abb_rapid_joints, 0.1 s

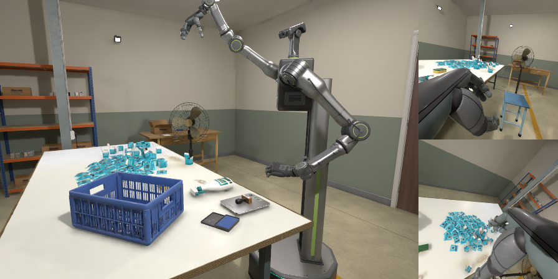R joints 122 8 32 14 -114 25, 709 30 1733, 0 0 -100, 100 0 0, 114, tips 18 -13 147, 25 124 148, 5 125 149, -15 125 145, -33 123 122. L joints -51 6 104 104 -56 -74, 129 154 861, 17 -77 -62, -93 9 -37, 46, tips 18 -24 148, 25 -88 150, 5 -87 149, -15 -89 145, -32 -91 130. Torso joints 926. Camera 176 1616 1310, 25 -95 -17, -97 -25 0
T_ROB_R: MoveAbsJ [122.4,8.0,32.3,13.7,-113.8,25.5], vmax, fine, tool0;
T_ROB_R: g_MoveTo 114.2;
T_ROB_R: Set_thumb [17.7,-12.7,147.0];
T_ROB_R: Set_index [25.1,124.1,148.4];
T_ROB_R: Set_middle [4.7,124.6,149.1];
T_ROB_R: Set_ring [-14.9,125.1,144.7];
T_ROB_R: Set_little [-33.4,123.0,122.4];
T_ROB_L: MoveAbsJ [-50.6,5.5,104.2,104.5,-56.3,-74.0], vmax, fine, tool0;
T_ROB_L: g_MoveTo 46.1;
T_ROB_L: Set_thumb [18.0,-23.7,148.2];
T_ROB_L: Set_index [24.9,-87.9,149.5];
T_ROB_L: Set_middle [4.9,-87.4,149.1];
T_ROB_L: Set_ring [-14.8,-88.7,144.7];
T_ROB_L: Set_little [-32.5,-90.7,130.0];
Set_torso [926.2];

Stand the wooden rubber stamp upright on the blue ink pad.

T_ROB_R: MoveAbsJ [122.6,8.0,32.1,13.7,-113.7,25.5], vmax, fine, tool0;
T_ROB_L: MoveAbsJ [-50.1,7.6,106.2,103.7,-55.4,-71.9], vmax, fine, tool0;
T_ROB_L: g_MoveTo 45.9;
T_ROB_L: Set_thumb [18.1,-23.7,148.3];
T_ROB_L: Set_index [24.9,-87.7,148.7];
T_ROB_L: Set_middle [4.9,-87.3,149.1];
T_ROB_L: Set_ring [-14.8,-89.0,144.7];
T_ROB_L: Set_little [-32.5,-90.5,130.0];
